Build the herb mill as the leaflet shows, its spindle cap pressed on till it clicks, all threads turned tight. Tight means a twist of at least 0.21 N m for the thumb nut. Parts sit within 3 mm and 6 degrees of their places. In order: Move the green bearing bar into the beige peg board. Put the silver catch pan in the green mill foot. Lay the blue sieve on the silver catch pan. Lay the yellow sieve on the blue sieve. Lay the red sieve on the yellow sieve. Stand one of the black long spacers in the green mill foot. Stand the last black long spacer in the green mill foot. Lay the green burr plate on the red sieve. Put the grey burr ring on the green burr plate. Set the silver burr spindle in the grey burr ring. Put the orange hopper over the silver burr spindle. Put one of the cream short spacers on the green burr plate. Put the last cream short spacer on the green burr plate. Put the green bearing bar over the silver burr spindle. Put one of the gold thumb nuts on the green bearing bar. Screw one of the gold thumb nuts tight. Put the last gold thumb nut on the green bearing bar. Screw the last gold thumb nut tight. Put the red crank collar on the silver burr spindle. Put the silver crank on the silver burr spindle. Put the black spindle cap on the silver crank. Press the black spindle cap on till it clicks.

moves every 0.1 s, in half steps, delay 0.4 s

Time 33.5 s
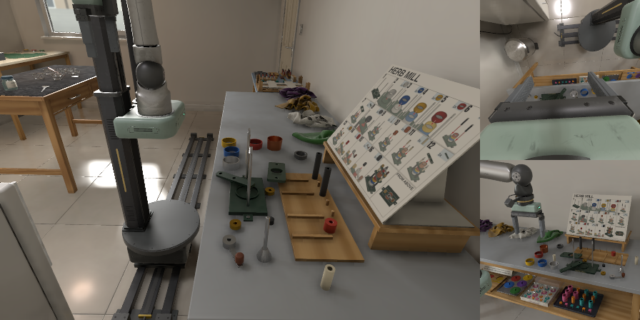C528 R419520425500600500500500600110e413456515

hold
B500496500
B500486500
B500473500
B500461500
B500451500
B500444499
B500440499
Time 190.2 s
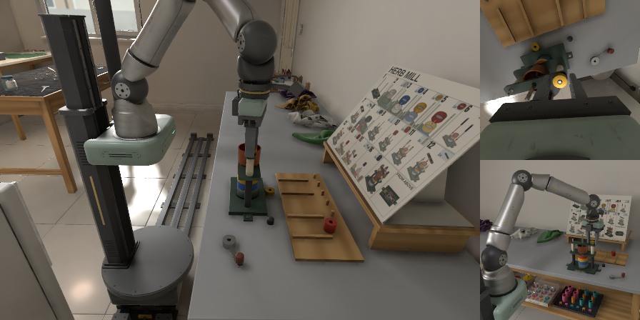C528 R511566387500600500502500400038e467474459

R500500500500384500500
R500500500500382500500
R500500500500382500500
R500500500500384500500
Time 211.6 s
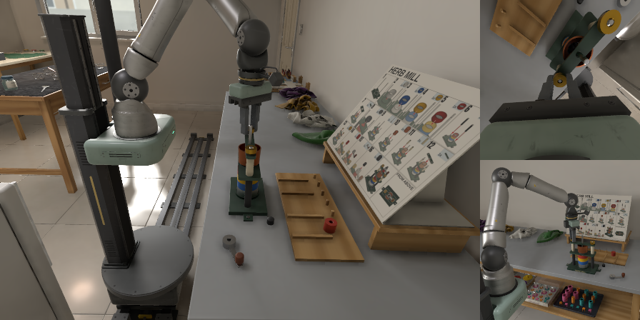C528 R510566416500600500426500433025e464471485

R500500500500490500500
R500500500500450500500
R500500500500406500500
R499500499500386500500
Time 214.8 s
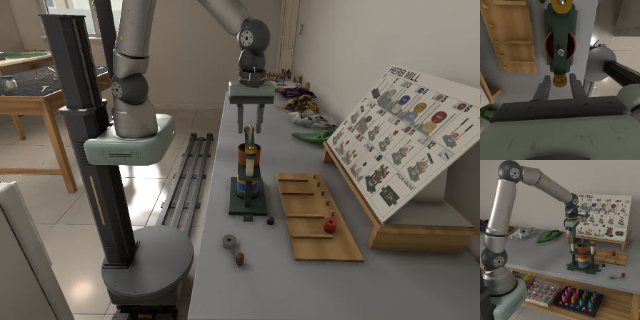C528 R510566416500600500405500468038e442462455

hold
R500500500500500500481
hold
hold
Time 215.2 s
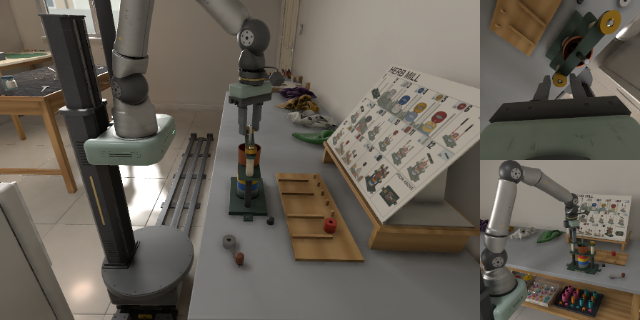C528 R511566416500600500426500433038e442462454

hold
R500500500500508500500
R500500500500550500492
R500500500500594500500
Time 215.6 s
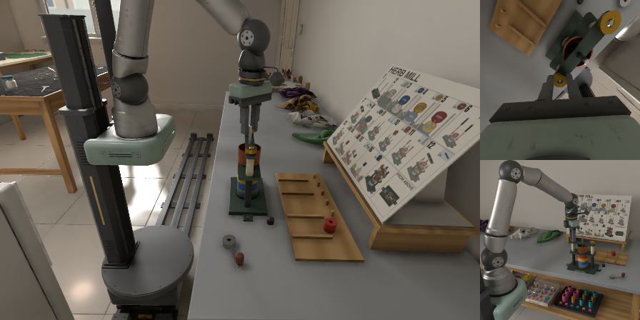C528 R511566416500600500426500432025e442462454

R500500500500614500500
R500500500500616500500e510500518
R500500500500616500500
R500500500500618500500
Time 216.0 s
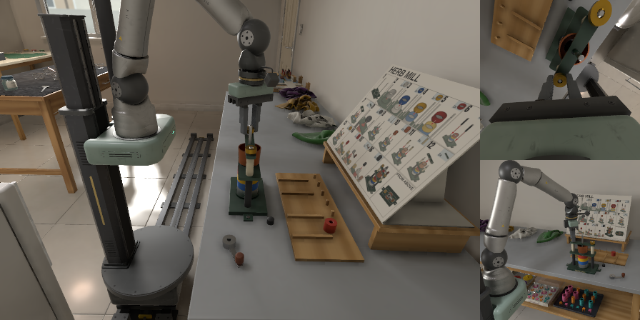C528 R511566416500600500407500464025e443462455

R500500500500618500500
R500500500500618500500
R500500500500618500500
R500500500500616500500
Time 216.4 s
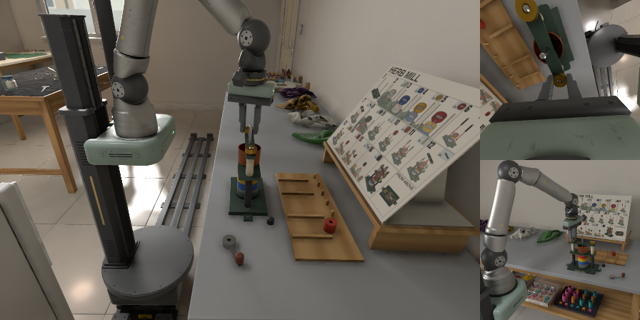C528 R511566416500600500414500550025e445462458

R500500500500616500500
R500500500500616500500
R500500500500618500500
R500500500500618500500
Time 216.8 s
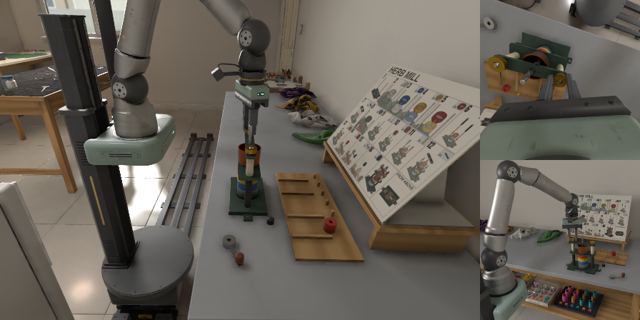C528 R511566416500600500486500599025e446462461

R500500500500616500500
R500500500499616501500
R500500500500618500500
R500500500500618500500
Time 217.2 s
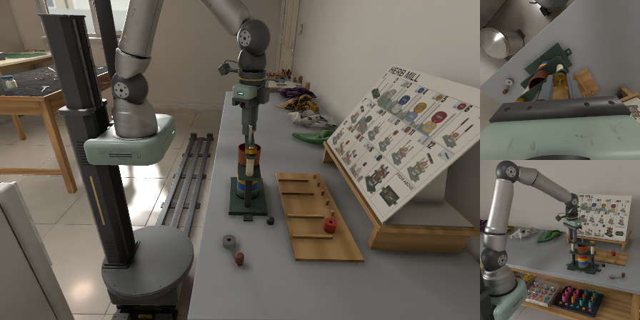C528 R511566416500600500569500573025e448462464

R500500500500616500500e518506525
R500500500500616500500
R500500500500616500500
R500500500500618500500
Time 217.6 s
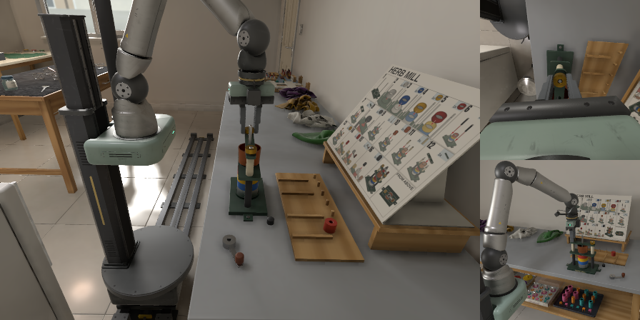C528 R511566416500600500600500492025e450463467

R500500500500618500500
R500500500500616500500
R500500500500616500500
R500500500500616500500
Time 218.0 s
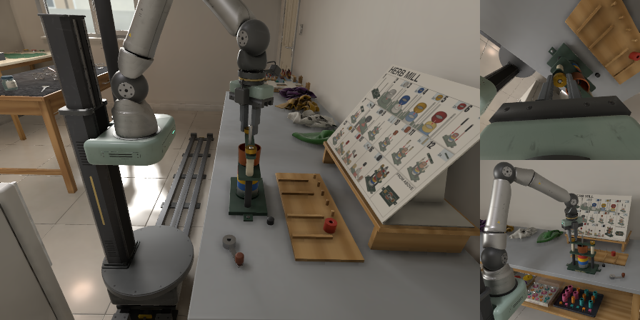C528 R511566416500600500556500417025e454465473

R500500500500616500500
R500502500500610500500e545534551
R500500500500568500500
hold
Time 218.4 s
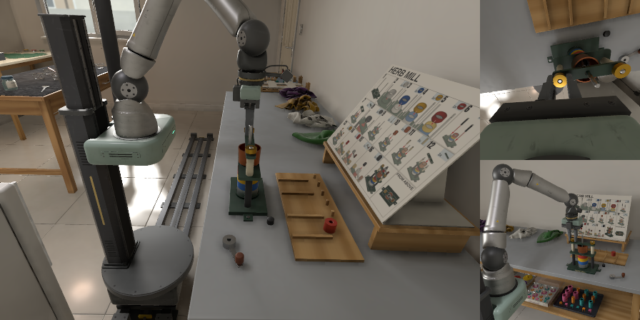C528 R511566416500600500470500405025e459467479

hold
hold
R500500500500500500513
hold
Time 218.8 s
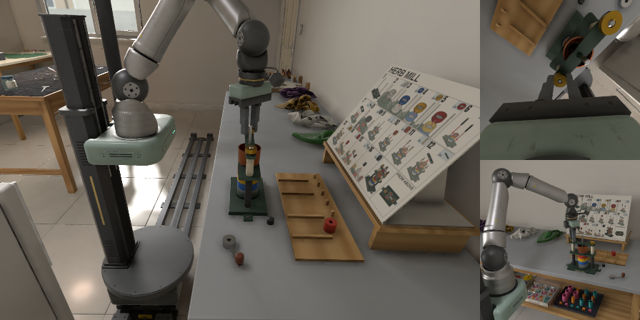C528 R511566416500600500426500432025e465472486

hold
hold
R500500500499474501500
R500500500499426501500
R500500500500394500500
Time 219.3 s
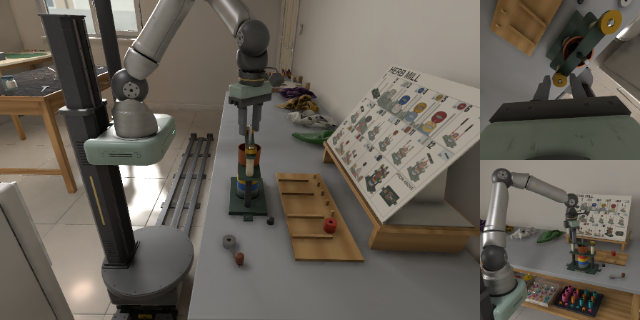C528 R511566416500600500426500433038e465472486

R499500499501384501500
R500500500501382501500
R500500500501382499500
R500500500501384499500
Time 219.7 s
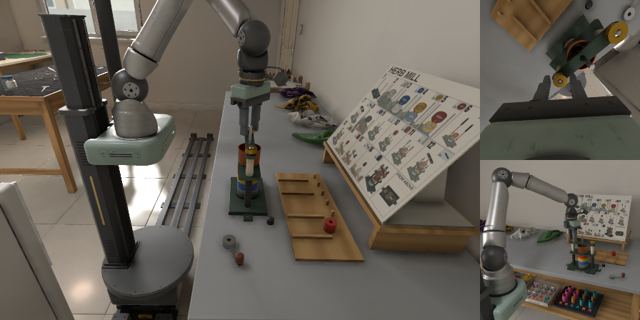C528 R511566416500600499456499410038e461469482

R500500500500384500500
R500500500500384500500
R499500501500384500500
R500500500500384500500
